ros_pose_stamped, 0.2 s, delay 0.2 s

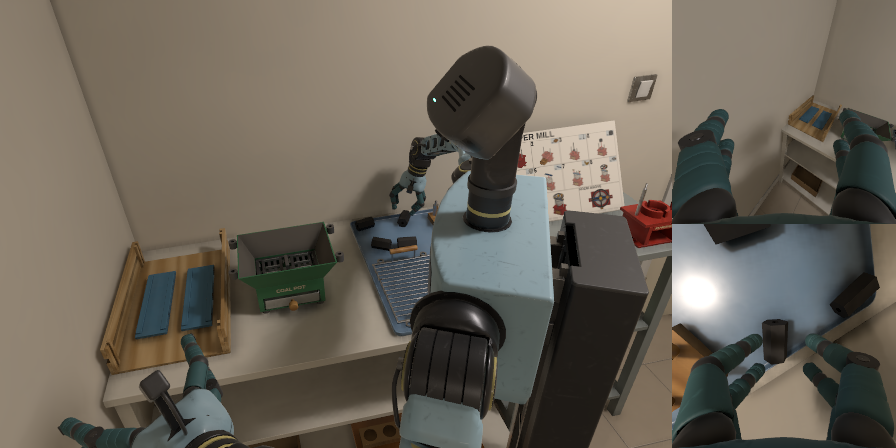R 318 -732 71, 26 1 -97, 96 3 26, 44, tips 19 -30 131, 19 30 131, -19 30 131, -19 -30 131. L 368 392 490, 88 -43 -21, -43 -90 6, 112, tips 19 66 131, 19 -66 131, -19 -66 131, -19 66 131. Base. Camera 52 622 897, 30 -79 -54, -95 -32 -6
right_pose: {position: {x: 0.3178, y: -0.7320, z: 0.0713}, orientation: {x: 0.691, y: 0.711, z: 0.095, w: 0.091}}
right_gripper: {position: 0.0438}
right_thumb: {thumb_x: 0.0187, thumb_y: -0.0299, thumb_z: 0.1311}
right_index: {index_x: 0.0186, index_y: 0.0300, index_z: 0.1309}
right_middle: {middle_x: -0.0186, middle_y: 0.0297, middle_z: 0.1313}
right_ring: {ring_x: -0.0186, ring_y: -0.0298, ring_z: 0.1309}
left_pose: {position: {x: 0.3683, y: 0.3916, z: 0.4902}, orientation: {x: 0.763, y: -0.152, z: 0.606, w: 0.162}}
left_gripper: {position: 0.1117}
left_thumb: {thumb_x: 0.0186, thumb_y: 0.0661, thumb_z: 0.1310}
left_index: {index_x: 0.0186, index_y: -0.0661, index_z: 0.1310}
left_middle: {middle_x: -0.0186, middle_y: -0.0661, middle_z: 0.1310}
left_ring: {ring_x: -0.0186, ring_y: 0.0662, ring_z: 0.1310}
base: {forward: 0.0000, left: 0.0000, turn_left: 0.000}

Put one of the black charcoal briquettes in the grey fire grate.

right_pose: {position: {x: 0.3161, y: -0.7355, z: 0.0665}, orientation: {x: 0.699, y: 0.704, z: 0.094, w: 0.090}}
right_gripper: {position: 0.0436}
right_index: {index_x: 0.0186, index_y: 0.0301, index_z: 0.1308}
right_middle: {middle_x: -0.0186, middle_y: 0.0298, middle_z: 0.1313}
right_ring: {ring_x: -0.0186, ring_y: -0.0304, ring_z: 0.1308}
left_pose: {position: {x: 0.3679, y: 0.3921, z: 0.4901}, orientation: {x: 0.763, y: -0.151, z: 0.607, w: 0.163}}
